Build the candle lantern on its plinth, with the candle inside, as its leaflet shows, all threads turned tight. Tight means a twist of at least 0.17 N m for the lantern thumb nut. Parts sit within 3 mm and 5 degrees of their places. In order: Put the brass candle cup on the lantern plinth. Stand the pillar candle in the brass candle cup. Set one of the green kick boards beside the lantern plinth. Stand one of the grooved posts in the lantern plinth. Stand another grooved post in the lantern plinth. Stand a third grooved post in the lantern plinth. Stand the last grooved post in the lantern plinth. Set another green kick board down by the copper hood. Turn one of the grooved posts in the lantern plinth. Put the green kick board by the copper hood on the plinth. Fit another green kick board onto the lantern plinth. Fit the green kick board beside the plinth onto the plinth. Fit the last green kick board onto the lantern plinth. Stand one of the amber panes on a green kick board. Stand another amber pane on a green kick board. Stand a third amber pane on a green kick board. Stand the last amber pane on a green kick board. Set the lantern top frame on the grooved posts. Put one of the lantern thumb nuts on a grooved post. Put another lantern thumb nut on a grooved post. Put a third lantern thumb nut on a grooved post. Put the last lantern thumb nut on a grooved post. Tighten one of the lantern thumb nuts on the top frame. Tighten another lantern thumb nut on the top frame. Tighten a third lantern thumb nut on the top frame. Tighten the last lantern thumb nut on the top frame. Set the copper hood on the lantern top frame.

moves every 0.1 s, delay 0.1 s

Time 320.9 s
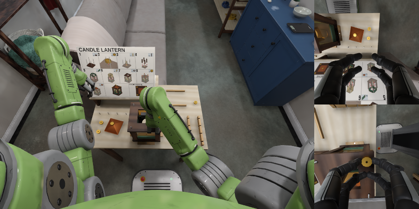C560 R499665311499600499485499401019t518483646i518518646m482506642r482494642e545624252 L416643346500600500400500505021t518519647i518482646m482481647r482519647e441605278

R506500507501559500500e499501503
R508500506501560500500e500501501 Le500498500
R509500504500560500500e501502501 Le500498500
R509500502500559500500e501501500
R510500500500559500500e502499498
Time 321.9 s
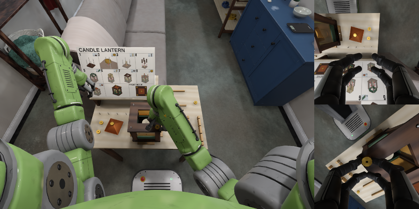C560 R506665313500600501424500565019t518484646i518518646m482506642r482494642e547625251 L416644346500600500400500505021t518519647i518482646m482481647r482519647e441604277

R505499492500559499500e503502496
R503499491500559499500
R501500491500557500500
R500500492500549500500
R500500494500536500500
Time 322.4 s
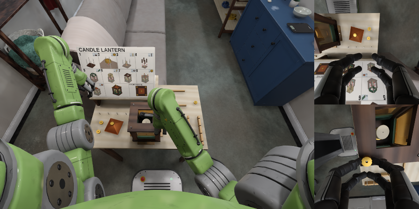C560 R508665309501600500517500599019t518483646i518518646m482506642r482494642e548627249 L416643346500600500400500505021t518519647i518482646m482481647r482519647e441604277

R500500497500520500500
hold
R501499499500501500500
hold
Rt500509497i500487496m500496499r500504499 L501502499500499500500t500503500i500497501m500498500r500503500
Rt500503499i500496499m500499500r500501500 L499514497500496500500t500507500i500493501m500494500r500507500
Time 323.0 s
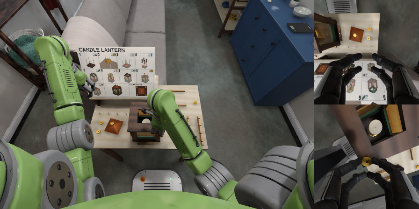C560 R507665308501600500541500591019t518483646i518518646m482506642r482494642e548629249 L416643346500600500400500505021t518519647i518482646m482481647r482519647e441604277

R501500499t500499500i500501500m500501500r500499500 L497528494500492500500
Rt500499500i500501500 L494541491500488500500
R501498500t500499500i500502500m500502500r500498500 L492548490501485500500
R502487501t500498500i500502500m500503500r500497500 L492552489501484500500
R502476506t500495500i500505500m500508501r500492501 L492552489500485500500
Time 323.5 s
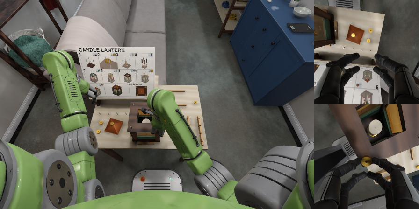C560 R507665308501600500541500591023t518481647i518520647m482508643r482492643e548629249 L413659344500600500401500489035t518526647i518475647m482475647r482525647e441616274

R505474523500498500500t500494499i500503499m500511502r500488502 L494551491500485501500
R510479541500496500500t500497500i500502500m500511503r500488503 L495552493501484501500
R514484553500495500500i500501500m500509502 L496554495501484500500
R518487557501494500500r500495501 L497552497501485500500
R524489556501494500500m500503501r500497501 L499544498501488501500
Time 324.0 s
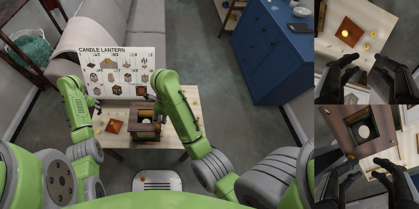C560 R511654323501600499537501593032t518475647i518523646m482520645r482479646e543619260 L410687340500600499408500462035t518526647i518475647m482475647r482526647e441630271

R531491551501494500500m500502501e500486535 L501534498501492501500
R541492541501494501500e507487527 L501518498501496500500
R550492531502494501500e513488519 L502505498501498500500
R558493517502495500500e517491508 Le500498500
R561494506502495500500e519493499 Le500500501
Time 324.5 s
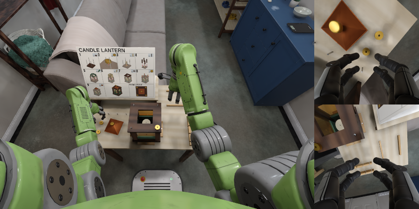C561 R529651347501600499527501596032t518476647i518524647m482524647r482476647e545612276 L410703339500600500414500450035t518526647i518475647m482475647r482526647e442635269

R562496497501495500500e519497494 L500499499e500502501
R561496492500494499500 Le500503501
R562496490500494499500
R561495489500495499500
R561494491500495499500e518499500
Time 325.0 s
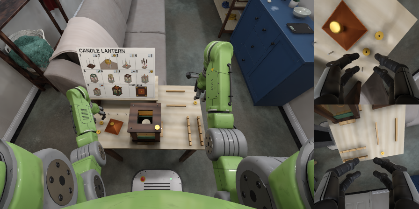C561 R560649347500600500517500599032t518476647i518524647m482524647r482476647e554609273 L409703339500600500414500450035t518526647i518475647m482475647r482526647e441636269

R559494495500495499500
R552494501500495500500
R541494505500496500500
R524497504
R509498501
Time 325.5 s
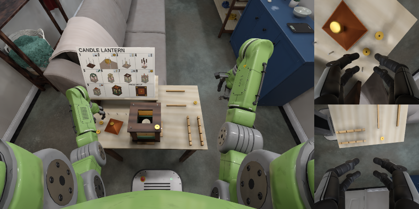C561 R587645346499600500509500600032t518476647i518524647m482524647r482476647e563606276 L409702339500600500414500450035t518526647i518475647m482475647r482526647e441636269

hold
R498498498500500499500
hold
hold
hold
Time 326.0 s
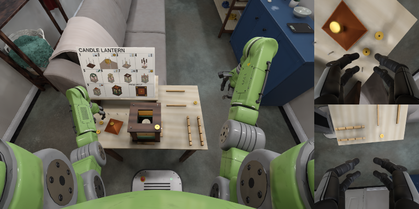C561 R590645346500600500508500600032t518476647i518524647m482524647r482476647e564606277 L409702339500600500414500450035t518526647i518475647m482475647r482526647e441636269

hold
R500500500
L500500500
hold
hold
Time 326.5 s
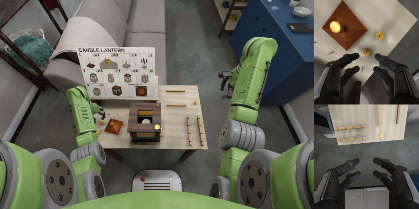C561 R589645346500600500508500600032t518476647i518524647m482524647r482476647e564606277 L409702339500600500414500450035t518526647i518475647m482475647r482526647e441636269

hold
L500511500
L500523501
L500528501
L500524500
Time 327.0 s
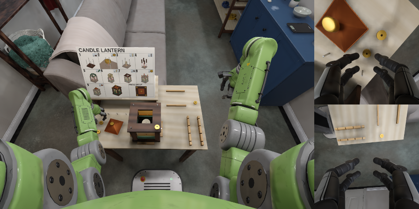C561 R589645346500600500508500600032t518476647i518524647m482524647r482476647e564606277 L409709340500600500414500450035t518526647i518475647m482475647r482526647e441637270

L500515499
hold
hold
hold
hold
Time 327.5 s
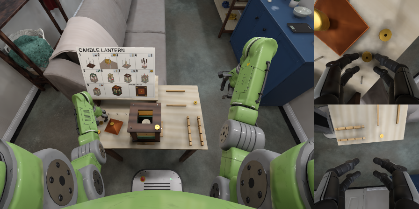C561 R589645346500600500508500600032t518476647i518524647m482524647r482476647e564606277 L409714340500600500414500450035t518526647i518475647m482475647r482526647e441638270

Lt500497500i500504500m500504500r500497500
Lt500491500i500510500m500509500r500491500
L500499500t500488500i500513500m500513500r500488500
Lt500498499i500504499m500503499r500497499
Lt500496498i500508497m500507497r500494498
L500500499t500491495i500514493m500511494r500490495
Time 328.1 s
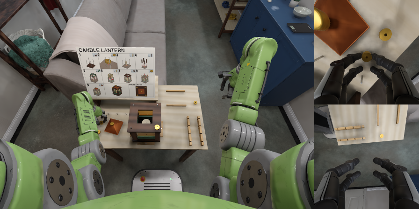C561 R589645346500600500508500600032t518476647i518524647m482524647r482476647e564606277 L409714340500600500414500450021t518519647i518482648m482484647r482516647e441638271

Lt500488495i500516493m500514494r500486494
Lr500490496
Lt500488496i500516494r500494498
Lm500504499
hold
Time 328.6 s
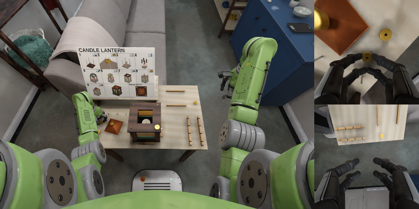C561 R589645346500600500508500600032t518476647i518524647m482524647r482476647e564606277 L409714340500600500414500450019t518518646i518483646m482494642r482507642e441638271

hold
L500497499
L500489499
L500482499
L500486499
hold
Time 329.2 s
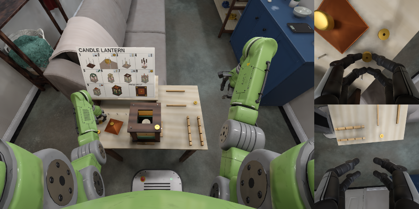C561 R589645346500600500508500600032t518476647i518524647m482524647r482476647e564606277 L409710340500600500414500450019t518518646i518483646m482494642r482507642e441637270

L500499499
L500499500
L502497500
L512488500500496500500
L523478501500491500500
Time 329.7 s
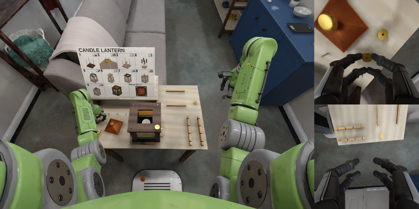C561 R589645346500600500508500600032t518476647i518524647m482524647r482476647e564606277 L409709340500600500414500450019t518518646i518483646m482494642r482507642e441637270

L533468502500487500500
L539462502500485500500
L541459502500484500500
L541459503499483499500
L540459503499483499500
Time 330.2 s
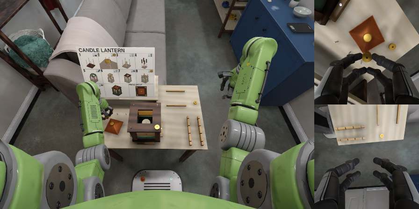C561 R589645346500600500508500600032t518476647i518524647m482524647r482476647e564606277 L426693341499600501427500432019t518518646i518483646m482494642r482507642e446636267

L540459503499484499500
L541459503500484499500
L541459503500484499500
L541460502499483499500
L542462502499483499500
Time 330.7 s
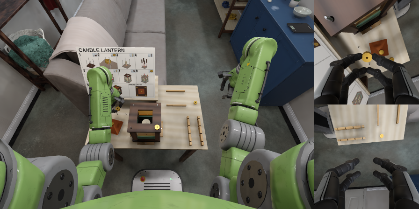C561 R589645346500600500508500600032t518476647i518524647m482524647r482476647e564606277 L446672343499600501450500414019t518518646i518483646m482494642r482507642e451631268

L540467503500485499500
L535476502500488500500
L525492501499491500500
L514507500499494499500
L505509499
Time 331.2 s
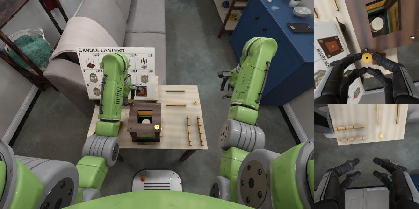C561 R589645346500600500508500600032t518476647i518524647m482524647r482476647e564606277 L465659345499600500472500404019t518518646i518483646m482494642r482507642e456624273

hold
L499500499
hold
hold
hold
